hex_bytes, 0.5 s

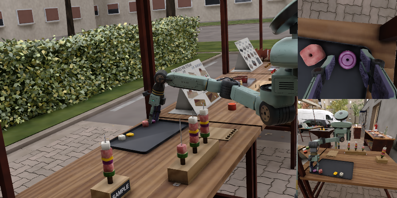R -30 587 1886, -26 96 13, 44 0 90, 48. Base. Camera 1437, -2 24 97, 100 9 0

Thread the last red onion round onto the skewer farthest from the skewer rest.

8008008007F780281DEE7800800800
